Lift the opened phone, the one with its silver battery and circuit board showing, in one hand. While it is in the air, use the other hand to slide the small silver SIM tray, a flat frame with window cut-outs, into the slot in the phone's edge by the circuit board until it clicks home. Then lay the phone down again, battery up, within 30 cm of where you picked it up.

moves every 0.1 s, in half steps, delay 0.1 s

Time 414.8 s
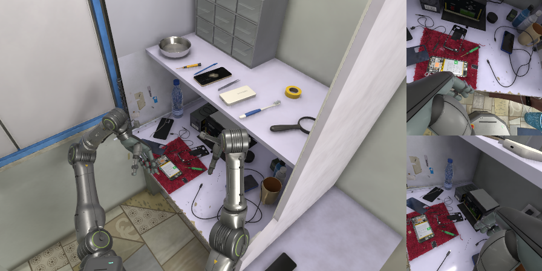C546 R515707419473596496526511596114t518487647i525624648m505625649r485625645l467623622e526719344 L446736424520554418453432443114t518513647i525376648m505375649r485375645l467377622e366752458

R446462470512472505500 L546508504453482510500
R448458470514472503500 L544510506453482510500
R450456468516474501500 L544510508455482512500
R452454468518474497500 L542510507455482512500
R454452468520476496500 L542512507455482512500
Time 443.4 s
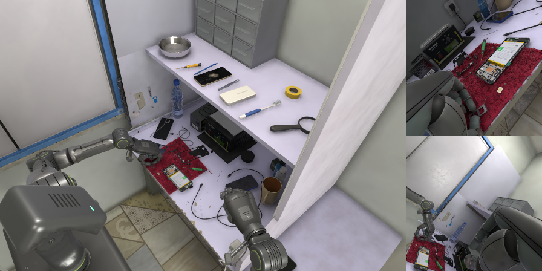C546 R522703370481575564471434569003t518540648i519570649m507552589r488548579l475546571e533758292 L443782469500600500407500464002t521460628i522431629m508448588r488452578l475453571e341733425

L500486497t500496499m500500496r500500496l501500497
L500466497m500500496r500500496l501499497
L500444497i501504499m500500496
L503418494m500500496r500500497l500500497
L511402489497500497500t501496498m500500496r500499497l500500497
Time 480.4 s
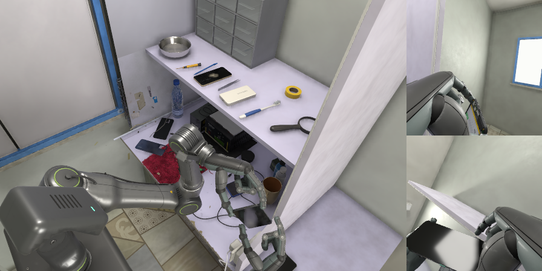C546 R545690342476453585590457501060t518503648i518608649m508552588r489548579l475547571e480780259 L531661341531559426411545499045t518486648i518401649m508446574r488449567l474450561e488726386

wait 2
Rt500502500i500498500
Rt500506500i500495500
Rt500509500i500492500
Rt501511500i500490500
Rt500505500i500489500
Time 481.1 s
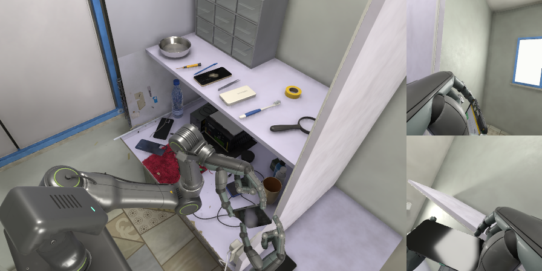C546 R545690343476454585590456501052t518508648i518603649m508552588r489548579l475547571e480780260 L531661341531559426411545499045t518486647i518401649m508446574r488449567l474450561e488726386

Ri500497500
Rt501513500i501488500m500500497r500501497l500500498
Rt501526498i502478498m500500496r500500496l501500497
Rt502534495i503469495m500500496
Rm500500496r500500497l501501497
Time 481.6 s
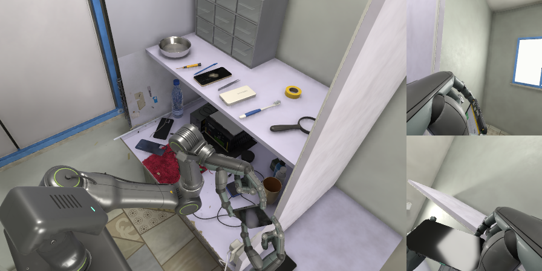C546 R545690343476454585590456502047t518511648i518599649m508552585r489548576l475547569e480780260 L531661341531559426411545499045t517486647i518401649m508446574r488449567l474450561e488726386

Rt503535494i503467494m500500496r499500497l501501497
Rt502529494m500500496r499500497
R496498499500498500500t501522497i501482498m500500496r500500497l500500497
Rt501516498i500488499r500501497 Lt504457489
Rt501511499i500492500m500500497r500501497l500500497
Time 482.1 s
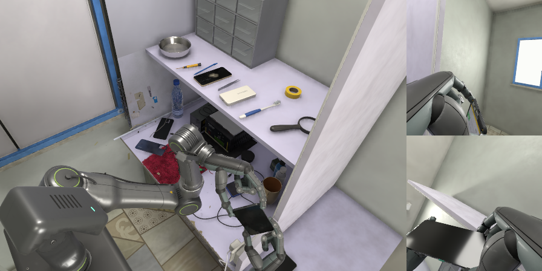C546 R545690343477453585590457501034t518520647i519589648m508553580r488548572l475548565e480780260 L531661341531559426411545498045t518486648i518402649m508446574r488449567l474450561e488726386

Rt501508500i500494500m500500497r500501497l500501497
Rt501506500i500496500m500500497l500501498
Rt501505500i500497500r500501499
Rt500503500i500499500m500500501r500500501l500500501
Rt500501500i500499500l500499501
Rt500501500i500499500
Rt500500499i500499500
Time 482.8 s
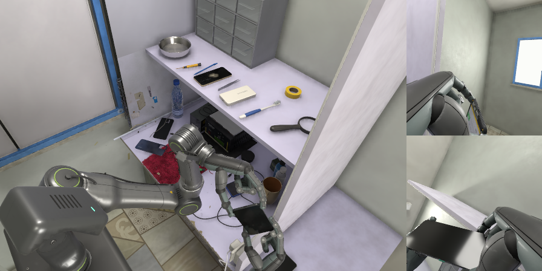C546 R545690343476453585590457502040t517516648i518593649m508553578r489549569l474548562e480780260 L531661341531559426411545499045t518486648i518402649m508446574r488449567l474450561e488726386

Ri500501500
Rt500498500i500503500
Rt501494500i500508500m500500503r500499502l501500502
Rt501490501i500511500m500501505r500499505
Rt501486500i500511500m500499509l501499506
Rt500491500i500508500m500499506
Rt500497500m500499505r500500502l500500504
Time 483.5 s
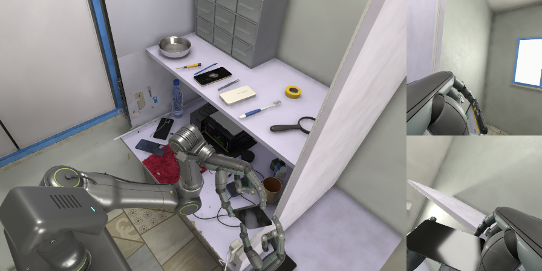C546 R545690343476454585590457502056t518505648i518605649m508553583r489548573l475547565e480780260 L531661341531559426411545499045t518486648i518402649m508446574r488449567l474450561e488726386

Rt500501500r500500502l500500502
Rt500502500r500500502l500500502
Rr500500503
Rl500500501
hold
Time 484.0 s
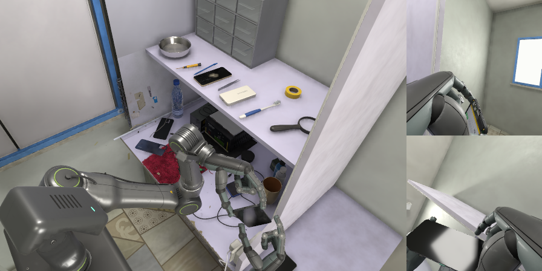C546 R545690343476454585590457502060t518502648i518609649m508552588r489548577l475546570e481780259 L531661341531559426411545499045t518486648i518402649m508446574r488449567l474450561e488726386

Rr499500501
hold
R499498493
R500500483
R502504468
